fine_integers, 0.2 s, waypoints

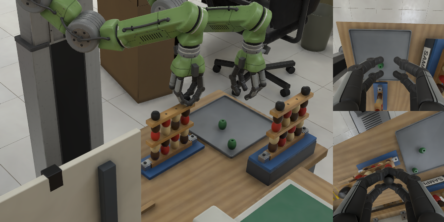R 470 63 189, 0 0 -100, 32 95 0, 0, tips 19 -4 146, 18 5 146, -18 5 146, -18 -5 145. L 509 293 139, 0 0 -100, 100 1 0, 22, tips 19 19 147, 18 -19 146, -18 -19 147, -18 19 146. Base. Camera 1361 -853 1019, -60 57 -57, 67 74 3
47026,6263,18892,5156,30954,-38,0,1894,-422,14607,1842,517,14602,-1842,456,14577,-1842,-494,14520,50932,29294,13940,-22145,-22282,-10,2155,1851,1887,14664,1842,-1869,14615,-1842,-1883,14651,-1842,1871,14641,0,0,0

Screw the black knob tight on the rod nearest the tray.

46995,6254,18910,13149,28577,21,0,1861,2024,13046,1842,-2887,12211,-1842,-2905,12184,-1842,2694,12330,50935,29288,13934,-22142,-22278,-12,2144,1856,1833,14662,1842,-1791,14626,-1842,-1891,14646,-1842,1804,14642,1,-3,-1
